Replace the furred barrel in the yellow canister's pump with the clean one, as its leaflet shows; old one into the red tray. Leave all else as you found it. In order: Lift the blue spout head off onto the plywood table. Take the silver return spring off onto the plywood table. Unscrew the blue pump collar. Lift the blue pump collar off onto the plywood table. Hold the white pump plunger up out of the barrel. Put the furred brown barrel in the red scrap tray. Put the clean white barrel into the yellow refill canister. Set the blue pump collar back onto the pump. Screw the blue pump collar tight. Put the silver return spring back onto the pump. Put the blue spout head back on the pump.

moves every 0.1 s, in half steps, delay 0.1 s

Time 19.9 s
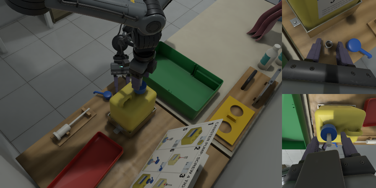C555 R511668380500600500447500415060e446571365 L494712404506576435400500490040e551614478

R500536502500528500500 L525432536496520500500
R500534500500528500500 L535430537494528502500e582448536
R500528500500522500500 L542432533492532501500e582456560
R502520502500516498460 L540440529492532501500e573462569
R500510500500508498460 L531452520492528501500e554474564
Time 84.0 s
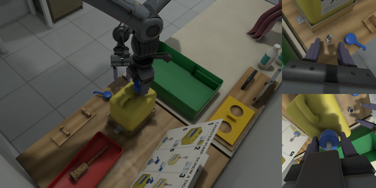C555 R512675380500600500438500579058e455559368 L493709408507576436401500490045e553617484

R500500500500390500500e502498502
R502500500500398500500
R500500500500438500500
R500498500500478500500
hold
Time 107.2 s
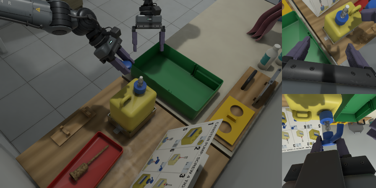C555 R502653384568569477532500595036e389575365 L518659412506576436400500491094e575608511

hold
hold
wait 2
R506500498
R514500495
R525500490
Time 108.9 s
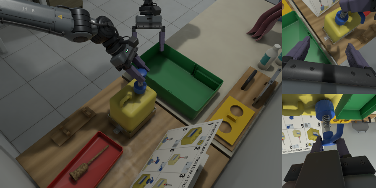C555 R515659379568569476533500594036e403579362 L518659412506576436400500491094e575608511

R496526502
R496524502
R494524502
hold
hold
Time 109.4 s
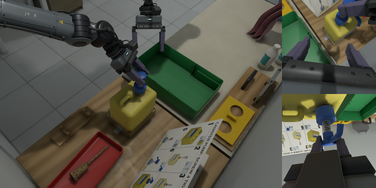C555 R515661379569568476533499594036e403580363 L518659412506576436400500491094e575608511

R496512502
R496508502
R498504502
R500500500500500502520
R500500500
hold
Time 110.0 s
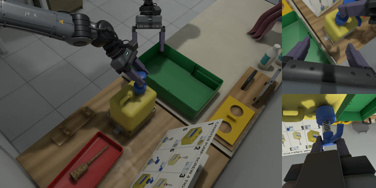C555 R515661379568569476533500594036e403580363 L518659412506576436400500491094e575608511

hold
hold
hold
R498498500
R490488503
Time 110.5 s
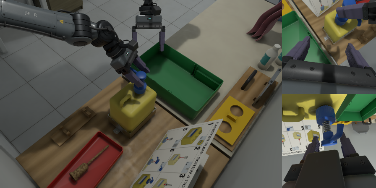C555 R514661379568569476533500594056e403580363 L518659412506576436400500491094e575608511

R477476506500500500538
R458468505
R438466504
R420480494
R409496483
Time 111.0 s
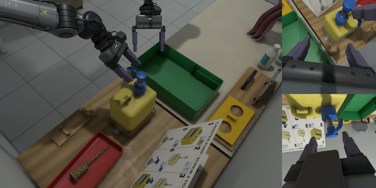C555 R501654380568569476533500594083e388574365 L518659412506576436400500491094e575608511

R406512475
R412518472
R433516477
R455510487
R478506492
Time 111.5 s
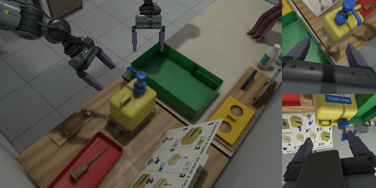C555 R480657374568569476533500594094e368569374 L518659412506576436400500491094e575608511

hold
hold
hold
hold
hold
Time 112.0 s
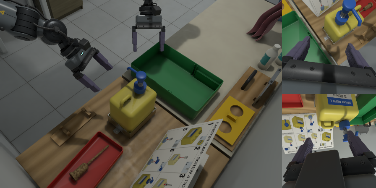C555 R479658374568569476533500594094e367569375 L518659412506576436400500491094e575608511

hold
hold
hold
hold
hold
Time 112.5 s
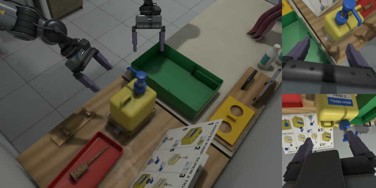C555 R479658374568569476533500594094e367569375 L518659412506576436400500491094e575608511

done
